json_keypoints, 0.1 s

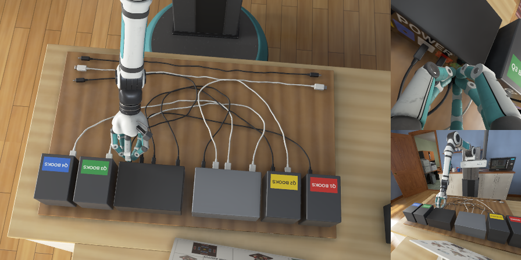R 725 -186 73, 67 -3 -75, -22 -96 -16, 10, tips 0 -13 145, 11 -3 144, 2 8 144, -9 16 147, -13 -8 146. Base. Camera 1075 31 1412, -31 -2 -95, -7 100 0
{"arm": {"points": [644.8, -182.3, 162.1, 728.1, -171.0, 75.1, 721.5, -200.3, 70.3], "thumb": [0.0, -13.0, 144.7], "index": [10.9, -3.2, 144.2], "middle": [1.8, 8.0, 143.7], "ring": [-8.7, 16.3, 147.1], "little": [-12.9, -7.8, 146.2]}, "base": [0.0, 0.0, 0.000]}

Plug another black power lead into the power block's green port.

{"arm": {"points": [628.3, -182.6, 161.7, 715.0, -176.2, 78.4, 710.9, -195.4, 75.0], "thumb": [0.0, -12.5, 144.5], "index": [10.6, -3.4, 144.2], "middle": [2.1, 8.9, 144.2], "ring": [-6.5, 9.7, 144.4], "little": [-10.0, -3.3, 144.3]}}
